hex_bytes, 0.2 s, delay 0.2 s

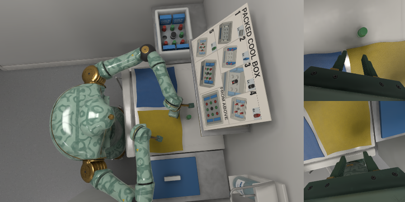R -48 1126 46, 0 100 0, 5 0 -100, 50. L 149 1204 195, 24 97 -6, -29 1 -96, 44. Base. Camera 1277, 0 98 21, 100 0 0

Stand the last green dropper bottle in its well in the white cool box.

8008008008008008008BB82980C81C8008008009A3800800800
